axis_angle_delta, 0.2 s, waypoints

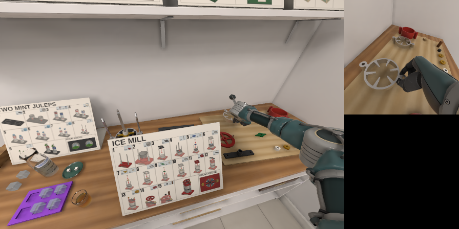R 743 -398 64, 41 8 -91, 20 -98 0, 0, tips 16 37 124, 17 58 125, 6 45 63, -10 43 56, -22 41 51. Base. Head 3 37. Camera 142 0 570, 79 4 -61, 5 -100 0

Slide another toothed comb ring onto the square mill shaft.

position: 0.0 0.1 0.1; rotation: 0.35 -0.94 0.01 0.2; thumb: 0.7 3.1 -1.5; index: 0.5 -2.9 -1.6; middle: 0.0 0.0 0.0; ring: 0.0 0.0 0.0; little: 0.1 -0.1 0.0
base: 0.0 0.0 0.0
head: -0.1 0.0
